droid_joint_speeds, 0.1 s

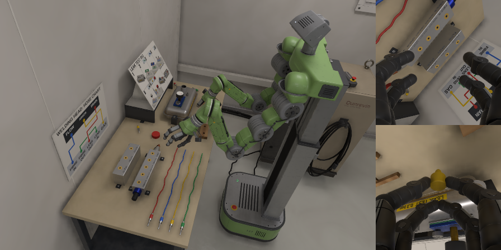R joints -23 -15 56 87 107 142 72, 505 -98 110, 37 -15 -92, 40 92 1, 16, tips 18 -16 146, 18 16 146, -18 5 145, -18 -5 146. L joints 22 34 -5 129 110 160 -48, 561 395 251, 60 24 -76, 51 62 60, 64, tips 18 40 147, 18 -40 147, -18 -39 146, -18 39 146. Torso joints 681. Base. Camera 345 1250 1136, 13 -74 -66, -97 -23 7

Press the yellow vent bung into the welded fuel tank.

[0.58, 0.37, 0.05, -0.31, 0.25, -0.05, -0.53, 1.00, 0.000, 0.025, -0.015, 0.000, -0.040, -0.030, 0.000, -0.035, -0.030, 0.000, 0.040, -0.030, 0.00, 0.00, 0.00, 0.00, 0.00, 0.00, 0.00, 0.49, 0.000, 0.000, 0.000, 0.000, 0.000, 0.000, 0.000, 0.000, 0.000, 0.000, 0.000, 0.000, 0.000, 0.000, 0.000, 0.00]
